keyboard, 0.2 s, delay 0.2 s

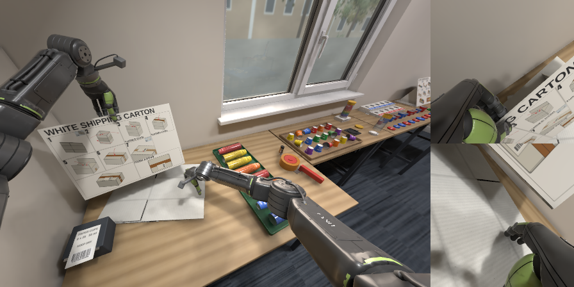R -116 633 460, -1 100 2, -62 -2 79, 96, tips 15 -17 120, 21 112 120, 4 113 121, -13 113 118, -28 111 98. L -378 259 488, 11 96 -26, 37 -28 -89, 0, tips 15 -38 123, 21 -50 125, 4 -50 125, -13 -48 122, -27 -48 109. Base. Head -5 38. Camera 669, 0 62 79, 100 0 0

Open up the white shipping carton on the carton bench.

R> a5 r3 s13 i1 q4 thumb 0 -18 -2 index 0 7 -1 middle 0 2 1 ring 0 -3 0 little 0 -3 1 L> thumb 1 0 -1
